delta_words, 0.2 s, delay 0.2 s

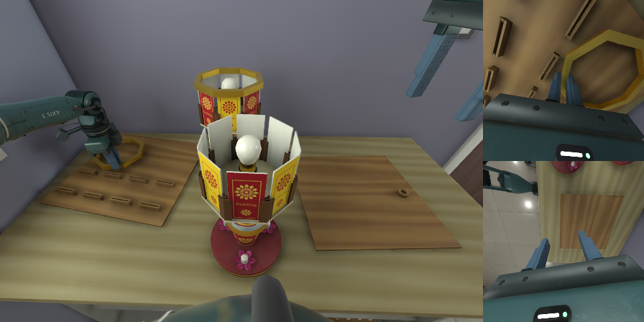R 249 109 243, 0 100 0, -27 0 96, 56. L -404 444 492, 0 100 0, -17 0 99, 11. Base. Head 6 41. Camera 482, 0 66 75, 100 0 0

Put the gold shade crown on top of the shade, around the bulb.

R right 0 L right 14 up 94 near 11 cw 15 close 11 B500500500 E500500
